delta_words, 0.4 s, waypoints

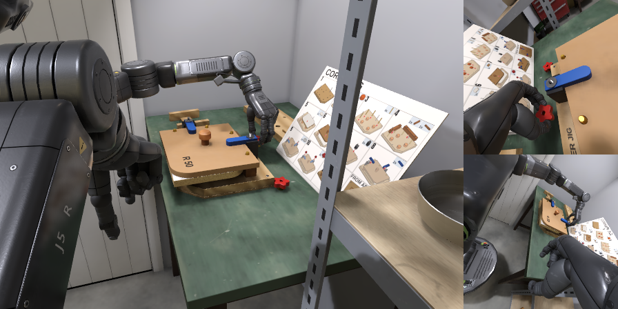R -142 268 347, 0 100 0, 3 0 100, 35, tips 15 12 124, 15 81 125, 6 43 75, -10 40 67, -21 39 59. L 84 422 905, 0 100 0, -59 0 81, 27, tips 15 -24 124, 24 -67 125, 7 -66 125, -10 -41 58, -21 -40 53. Base. Camera 492, 0 47 88, 100 -1 0

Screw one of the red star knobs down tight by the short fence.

R left 1 up 1 tipaway 0 close 1t500500500m500500500r500500500l501499500 L left 35 up 54 away 9 ccw 14 close 15t502483495i498509498m499508497r499498498l500499498 B500500500
